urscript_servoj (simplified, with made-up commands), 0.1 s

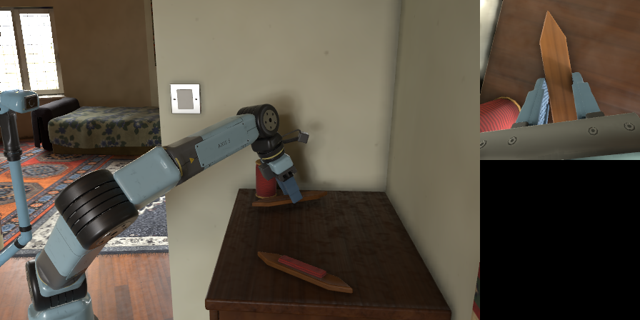R joints -128 -51 -72 98 -61 76 -149, 782 111 36, 39 19 -90, 43 -90 0, 35. Camera 769 -1008 467, -10 95 -29, 99 10 -1
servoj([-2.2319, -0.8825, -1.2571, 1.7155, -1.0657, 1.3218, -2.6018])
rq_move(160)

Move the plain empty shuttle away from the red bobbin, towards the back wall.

servoj([-2.2414, -0.8683, -1.2415, 1.6705, -1.0467, 1.3575, -2.6216])
rq_move(255)
